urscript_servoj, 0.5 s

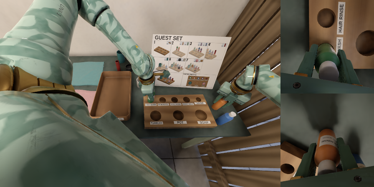R joints 89 2 -104 36 -110 89 -172, 622 -94 870, -1 0 -100, -1 -100 0, 34. L joints -54 135 32 128 85 -40 34, 395 203 900, 14 -23 -96, -85 -53 0, 34. Torso joints 325. Base. Head 42 55. Camera 125 49 1350, 43 39 -82, 67 -74 0
servoj([1.5525, 0.0383, -1.8126, 0.6294, -1.9174, 1.5620, -2.9995]) # right
rq_move(175) # right
servoj([-0.9457, 2.3573, 0.5567, 2.2366, 1.4912, -0.6970, 0.5899]) # left
rq_move(175) # left
set_torso([0.325])
set_base([0.000, 0.000, 0.0000])
set_head([0.7313, 0.9551])

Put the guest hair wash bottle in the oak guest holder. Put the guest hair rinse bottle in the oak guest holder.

servoj([1.5513, 0.0367, -1.8131, 0.6261, -1.9174, 1.5621, -3.0010]) # right
rq_move(186) # right
servoj([-0.9832, 2.3628, 0.5587, 2.2223, 1.4429, -0.6850, 0.6138]) # left
rq_move(186) # left
set_base([0.000, 0.000, 0.0002])
